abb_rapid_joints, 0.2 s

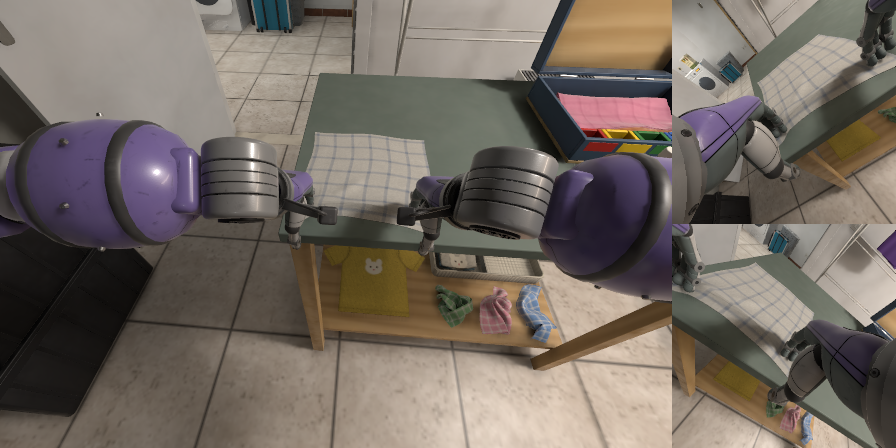R joints 99 48 -79 129 37 -85 76, 486 -108 15, 1 0 -100, 100 6 1, 57, tips 15 11 125, 21 83 125, 4 83 125, -13 83 122. L joints 106 45 -87 129 38 -84 82, 479 92 15, 0 0 -100, -100 5 0, 57, tips 15 -11 124, 21 -83 125, 4 -82 125, -13 -84 122. Torso joints 322. Base. Head 5 52. Camera 189 7 395, 61 5 -79, 9 -100 0
T_ROB_R: MoveAbsJ [99.4,47.9,-79.4,128.6,36.7,-84.6,75.7], vmax, fine, tool0;
T_ROB_R: g_MoveTo 57.2;
T_ROB_R: Set_thumb [15.1,10.9,124.6];
T_ROB_R: Set_index [21.2,82.7,125.3];
T_ROB_R: Set_middle [4.0,83.5,125.2];
T_ROB_R: Set_ring [-12.7,83.3,121.6];
T_ROB_L: MoveAbsJ [105.8,45.4,-87.0,129.0,37.6,-84.4,81.8], vmax, fine, tool0;
T_ROB_L: g_MoveTo 56.6;
T_ROB_L: Set_thumb [15.1,-10.9,124.5];
T_ROB_L: Set_index [20.9,-83.0,125.3];
T_ROB_L: Set_middle [4.1,-82.0,125.1];
T_ROB_L: Set_ring [-12.6,-83.5,121.6];
Set_torso [322.2];
Set_base [0.0,0.0,0.0];
Set_head [5.0,52.0];

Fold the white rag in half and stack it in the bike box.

T_ROB_R: MoveAbsJ [99.1,48.1,-79.4,129.5,36.8,-85.2,76.2], vmax, fine, tool0;
T_ROB_R: g_MoveTo 55.4;
T_ROB_R: Set_thumb [15.4,10.3,124.6];
T_ROB_R: Set_index [21.2,82.5,125.3];
T_ROB_R: Set_middle [4.0,79.1,125.1];
T_ROB_R: Set_ring [-12.6,83.5,121.6];
T_ROB_L: MoveAbsJ [105.5,45.7,-87.1,130.0,37.5,-84.9,82.2], vmax, fine, tool0;
T_ROB_L: g_MoveTo 55.5;
T_ROB_L: Set_thumb [15.2,-10.7,124.5];
T_ROB_L: Set_index [20.9,-82.0,125.3];
T_ROB_L: Set_middle [4.1,-81.0,125.1];
T_ROB_L: Set_ring [-12.5,-83.7,121.7];
Set_base [0.0,-0.2,0.0];
Set_head [5.1,52.0];
